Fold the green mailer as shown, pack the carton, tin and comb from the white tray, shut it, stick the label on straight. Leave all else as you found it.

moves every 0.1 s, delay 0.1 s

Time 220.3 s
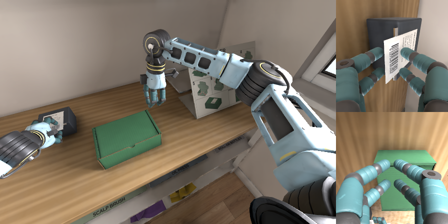C544 R482586360488599494548500412005t518490631i519510631m481511631r481490631e556544328 L384603337462559571473419552025t519520631i519479631m481480631r481520631e378572225

Lt500495500
Lt500495500i500504500m500504500r500495500
Lt500495500i500504500m500504500r500495500
L502498498t500495500i500504500m500504500r500495500
L503497496t500495500i500504500m500504500r500495500
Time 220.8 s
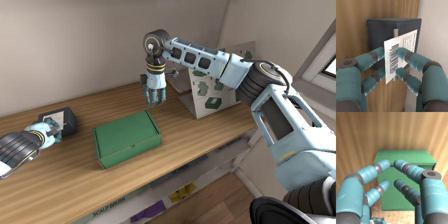C544 R482586360488599494548500412005t518490631i519510631m481511631r481490631e556544328 L383603336462559572473419552012t519513631i519485631m481485631r481514631e378571225

L503497495t500495500i500504500m500504500r500495500
L503496494t500495500i500504500m500504500r500495500
L504494493t500496500i500504500m500504500r500495500
L505489492t500499500i500504500m500504500
L506484489t500495497i500506497m500506497r500494497
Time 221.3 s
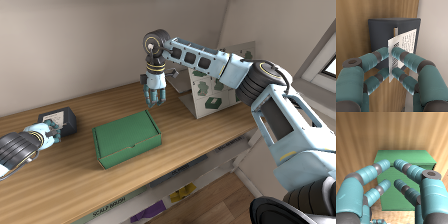C544 R482586360488599494548500412005t518490631i519510631m481511631r481490631e556544328 L384602335462559572473419552000t519506632i519490631m481490631r481507631e378571223

L508475486t500485492i500520489m500520489r500480488
L508467484t500478486i500531479m500530479r500469478
L507470486500499500500t500477484i500533476m500532476r500467474e495487496
L505480492t500478486r500468476
hold
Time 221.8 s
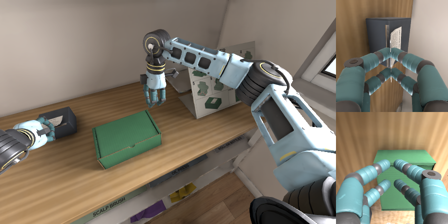C544 R482586360488599494548500412005t518490631i519510631m481511631r481490631e556544329 L387592330462559572473419552000t519503629i519493630m481494630r481504630e376567221

hold
hold
hold
L516480497
L533464496
